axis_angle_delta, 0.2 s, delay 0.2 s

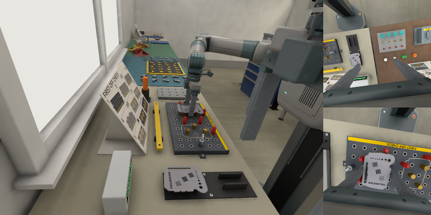R 514 -210 35, 0 0 -100, 0 100 0, 99. L 570 430 313, 0 0 -100, 0 100 0, 128. Base. Camera 746 581 485, -9 -87 -49, -100 7 6

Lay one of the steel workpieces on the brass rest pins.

right position: -0.1 0.0 -0.4; gripper: 8.9
base: 0.0 0.0 0.0
